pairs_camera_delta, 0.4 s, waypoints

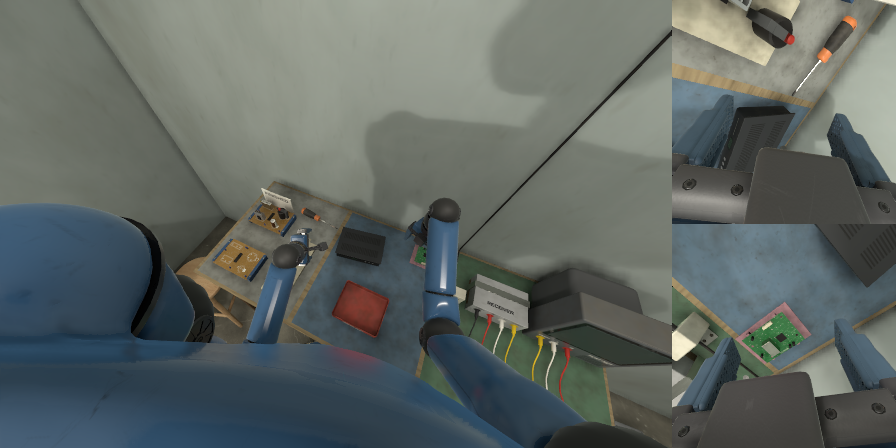R 296 81 800, 1 51 86, -61 -68 41, 94. L -107 76 845, 14 -8 99, -1 -100 -8, 94. Base. Camera 1700, 0 -56 -83

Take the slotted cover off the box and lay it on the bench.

R: position x=-7 y=+1 z=+3 rotation rx=-0.9 ry=+4.2 rz=+8.0 grip=-22 | L: position x=+12 y=-2 z=+3 rotation rx=-0.4 ry=+3.2 rz=+7.5 grip=-22 | base forward=+0 left=+0 turn_left=+0.0
